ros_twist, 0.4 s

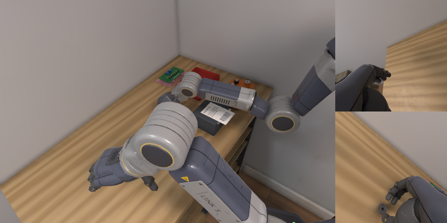R 603 -258 45, -1 0 -100, 90 -43 -1, 26, tips 15 27 124, 24 68 125, 7 67 125, -10 42 56, -22 42 51. L 553 155 276, 0 0 -100, -100 0 0, 96, tips 15 12 123, 21 -106 124, 4 -106 125, -13 -107 122, -28 -104 102. Base. Camera 375 325 697, 26 -66 -71, -96 -28 -9

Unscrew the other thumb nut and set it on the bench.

right_twist: {linear: {x: -0.076, y: -0.063, z: 0.114}, angular: {x: 0.00, y: -0.01, z: -0.62}}
right_gripper: {position: 0.029}
right_thumb: {thumb_x: 0.000, thumb_y: -0.004, thumb_z: 0.000}
right_index: {index_x: 0.000, index_y: 0.000, index_z: 0.000}
right_middle: {middle_x: 0.000, middle_y: 0.002, middle_z: 0.000}
right_ring: {ring_x: 0.000, ring_y: -0.005, ring_z: 0.016}
right_little: {little_x: 0.002, little_y: -0.005, little_z: 0.013}
left_twist: {linear: {x: 0.000, y: 0.000, z: 0.000}, angular: {x: 0.00, y: 0.00, z: 0.00}}
left_gripper: {position: 0.096}
left_thumb: {thumb_x: 0.000, thumb_y: 0.000, thumb_z: 0.000}
left_index: {index_x: 0.000, index_y: 0.000, index_z: 0.000}
left_middle: {middle_x: 0.000, middle_y: 0.000, middle_z: 0.000}
left_ring: {ring_x: 0.000, ring_y: 0.000, ring_z: 0.000}
left_little: {little_x: 0.000, little_y: 0.000, little_z: 0.000}
cmd_vel: {linear: {x: 0.000, y: 0.000}, angular: {z: 0.000}}
